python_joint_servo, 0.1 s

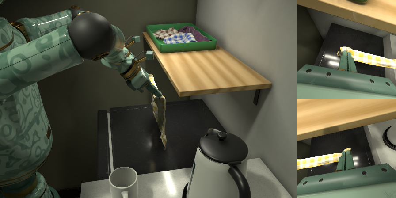R joints 118 7 -120 101 -139 76 85, 541 -3 264, 68 0 -73, -1 -100 -1, 2. L joints 102 49 -107 120 68 -80 -74, 539 205 249, 68 -1 -73, 0 -100 1, 2. Torso joints 405. Base. Camera 348 -768 679, 18 86 -48, 98 -21 -1
right.servo_j([2.057, 0.120, -2.093, 1.766, -2.426, 1.329, 1.486])
right.gripper.move(0.002)
left.servo_j([1.788, 0.859, -1.859, 2.086, 1.194, -1.388, -1.297])
left.gripper.move(0.002)
torso.move(0.405)
base.move(0.000, 0.000, 0.000)

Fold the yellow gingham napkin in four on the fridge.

right.servo_j([2.038, 0.114, -2.102, 1.823, -2.443, 1.350, 1.532])
right.gripper.move(0.000)
left.servo_j([1.760, 0.877, -1.881, 2.146, 1.177, -1.414, -1.247])
left.gripper.move(0.001)
